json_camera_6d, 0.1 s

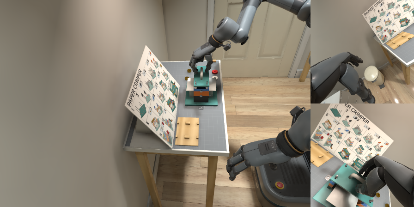R 222 -162 1065, 13 74 66, -98 1 19, 33, tips 17 22 124, 26 71 125, 6 72 125, -13 41 64. L 280 182 642, 14 71 69, 99 -4 -16, 96, tips 17 13 122, 29 -106 123, 6 -107 125, -18 -107 121. Base. Camera 1609, -14 -71 -69
{"right": {"position": [0.222, -0.162, 1.065], "rotation": [-0.130, 0.674, -0.727, -0.983, 0.011, 0.186], "gripper": 0.033, "thumb": [0.017, 0.022, 0.124], "index": [0.026, 0.071, 0.125], "middle": [0.006, 0.072, 0.125], "ring": [-0.013, 0.041, 0.064]}, "left": {"position": [0.280, 0.182, 0.642], "rotation": [0.088, -0.706, 0.702, 0.987, -0.036, -0.160], "gripper": 0.096, "thumb": [0.017, 0.013, 0.122], "index": [0.029, -0.106, 0.123], "middle": [0.006, -0.107, 0.125], "ring": [-0.018, -0.107, 0.121]}, "base": [0.000, 0.000, 0.000]}

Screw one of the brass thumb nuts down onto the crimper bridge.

{"right": {"position": [0.222, -0.162, 1.065], "rotation": [-0.130, 0.674, -0.727, -0.983, 0.011, 0.185], "gripper": 0.033, "thumb": [0.017, 0.021, 0.124], "index": [0.026, 0.072, 0.125], "middle": [0.006, 0.072, 0.125], "ring": [-0.013, 0.041, 0.066]}, "left": {"position": [0.280, 0.182, 0.642], "rotation": [0.088, -0.707, 0.702, 0.987, -0.036, -0.160], "gripper": 0.096, "thumb": [0.017, 0.013, 0.122], "index": [0.029, -0.106, 0.123], "middle": [0.006, -0.107, 0.125], "ring": [-0.018, -0.107, 0.121]}, "base": [0.000, 0.000, 0.000]}
